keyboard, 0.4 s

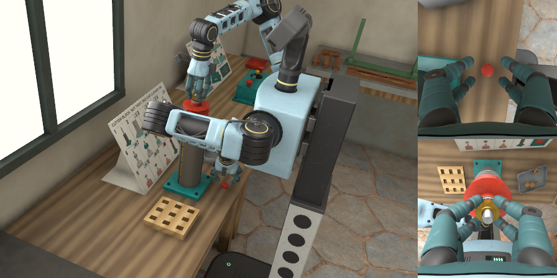R 22 564 1166, 0 100 0, 37 0 93, 13, tips 20 -13 130, 19 16 130, -19 16 131, -19 -16 131. L 166 901 1171, 12 91 40, 96 0 -28, 39, tips 19 27 131, 19 -27 131, -19 -28 131, -19 27 131. Base. Camera 954, 6 53 85, 99 -11 0

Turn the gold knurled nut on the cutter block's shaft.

R> q16 z23 thumb -1 -17 1 index 0 18 2 middle 0 17 2 ring 0 -17 2
